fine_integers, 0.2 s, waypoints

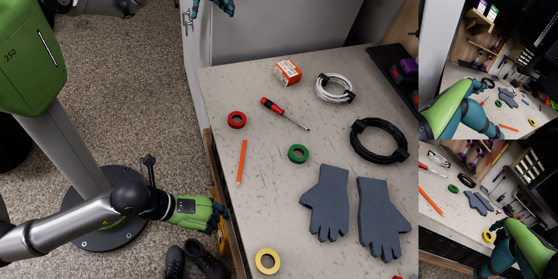R 694 -249 133, 26 2 -97, 91 32 25, 61, tips 15 -5 124, 15 99 125, 6 43 74, -10 40 66, -22 39 60. L 542 331 300, 43 -82 -38, -90 -44 -8, 96, tips 15 12 123, 21 -106 124, 4 -106 125, -13 -107 122, -28 -104 102. Camera 762 -487 864, -15 53 -83, 96 28 1
69353,-24900,13281,17003,23845,2476,6103,1530,-509,12415,1541,9854,12508,601,4334,7402,-975,3985,6607,-2165,3928,5970,54152,33051,29977,18668,-12406,13215,9600,1500,1195,12310,2112,-10563,12425,398,-10616,12531,-1257,-10692,12153,-2816,-10436,10223

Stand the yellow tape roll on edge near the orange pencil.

75394,-24181,10281,14775,23046,-521,6109,1521,-413,12496,1541,9873,12504,603,4334,7392,-979,3986,6592,-2148,3931,5965,54134,33051,30000,18651,-12401,13226,9600,1499,1194,12310,2112,-10562,12425,398,-10616,12531,-1257,-10692,12153,-2816,-10435,10223
